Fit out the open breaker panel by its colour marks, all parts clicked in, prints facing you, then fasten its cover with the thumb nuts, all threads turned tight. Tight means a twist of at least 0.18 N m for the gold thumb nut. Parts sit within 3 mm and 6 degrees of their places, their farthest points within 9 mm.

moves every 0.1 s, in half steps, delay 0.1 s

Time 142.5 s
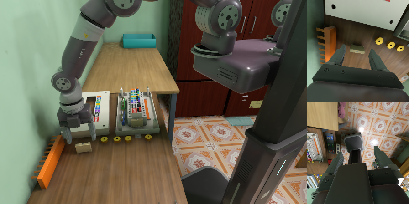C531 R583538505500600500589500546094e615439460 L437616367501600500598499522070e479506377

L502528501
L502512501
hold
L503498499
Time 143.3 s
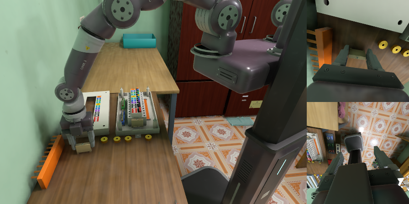C531 R583538505500600500589500546094e615439460 L437621367501600500597499522049e479509377

L502498501500500500490
L503498499500500500490
L503498499
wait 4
L502478504
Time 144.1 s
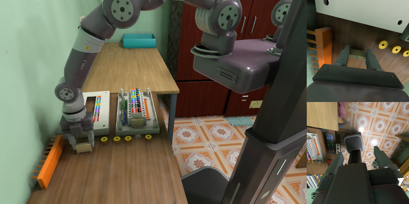C531 R583538505500600500589500546094e615439460 L437621367501600500597499522049e479509377

L506456513
L515438534500502500500
L526434559
L533444579500502500500
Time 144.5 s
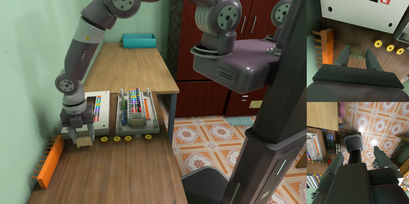C531 R583538505500600500589500546094e615439460 L439612372500600500598500522049e481497382

L538460591
L538470598501504498500
L540476599
L541480600
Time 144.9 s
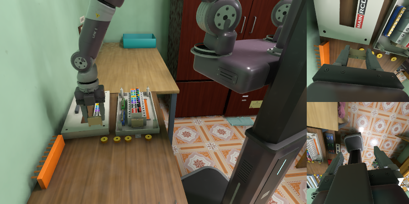C531 R583538505500600500589500546094e615439460 L446604391500600499598500520049e485488394

L541480600502502501500
L540478602502504501500e528478560
L540478602501504498500e528484560
L541480600e530484561
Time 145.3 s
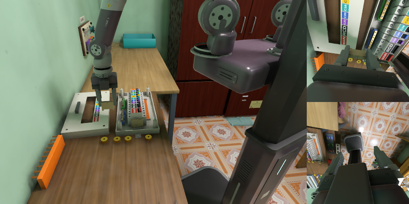C531 R583538505500600500589500546094e615439460 L455599415500600499598500518049e491483407

L541480600501502498500e528484555
L541480600503504499500e530486556
L540478599e531488555
L539478601502502501500
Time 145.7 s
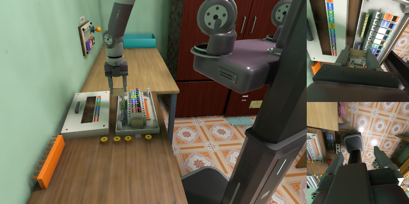C531 R583538505500600500589500546094e615439460 L462596434500600499599500516049e497480420

L540480602500502500500
L540484602501504498500
L539492596
L532516581503502499500
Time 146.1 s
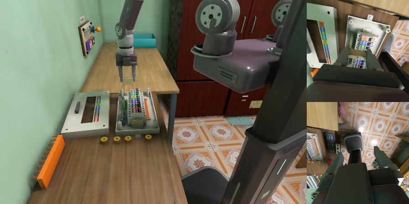C531 R583538505500600500589500546094e615439460 L470592455500600499599500514049e503480431

L525546561
L515572534
L506586513
L503576502
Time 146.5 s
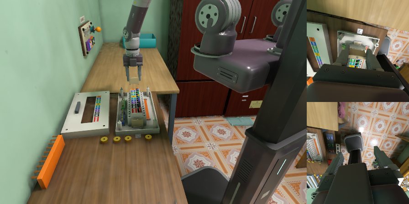C531 R583538505500600500589500546094e615439460 L475603466501600499599499513049e502491439

L501554498
L501526498
hold
hold
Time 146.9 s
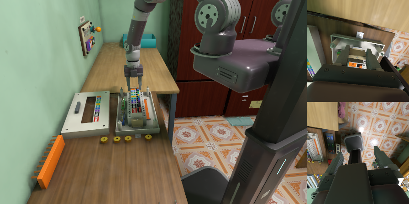C531 R583538505500600500589500546094e615439460 L474613466501600500599499513049e501497440

L505506491500502500500
L506514482
L505518484
L502520492
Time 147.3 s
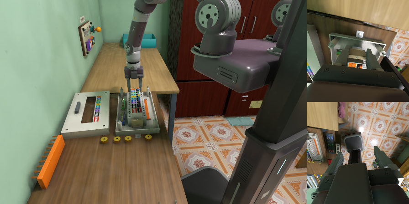C531 R583538505500600500589500546094e615439460 L475616464501600500599499512049e500499439

L502520497
L503518499
L503516499
L502514501
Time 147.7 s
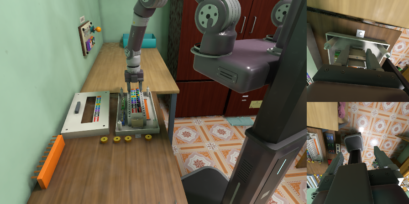C531 R583538505500600500589500546094e615439460 L475619464501600500599499512049e500502440

L502522501
L502528501
L502528501
L502526501
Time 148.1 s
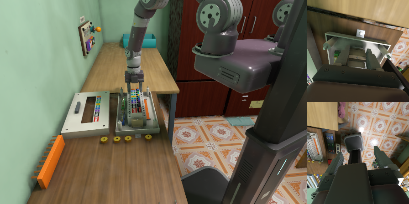C531 R584537504500600500589500546094e615439460 L475620464500600500599500512049e499503440

L502518501
L502510501
L502502501
L502494501
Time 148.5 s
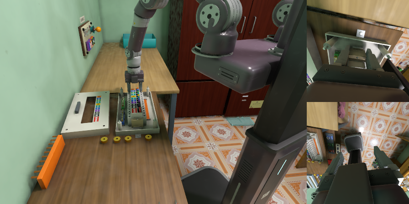C531 R583538505500600500589500546094e615439460 L475620464500600500599500512048e500502440

L502492501500500500500
hold
hold
L502492501500500500512
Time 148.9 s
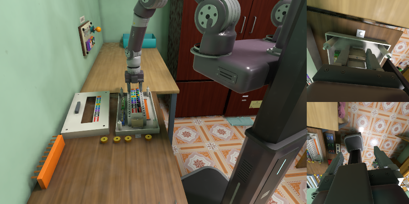C531 R583538505500600500589500546094e615439460 L475620464500600500599500512048e500502440

hold
hold
hold
L503496499
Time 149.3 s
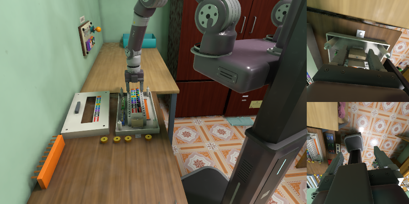C531 R583538505500600500589500546094e615439460 L475619464500600500599500512060e500501440

L503480499
L501456498
L500428500
L501410498
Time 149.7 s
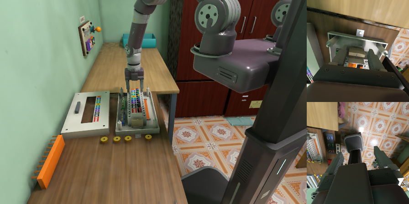C531 R583538505500600500589500546094e615439460 L475613464500600500599500512060e501494439

L497414489
L490430473498500499481
L476458449
L466480427
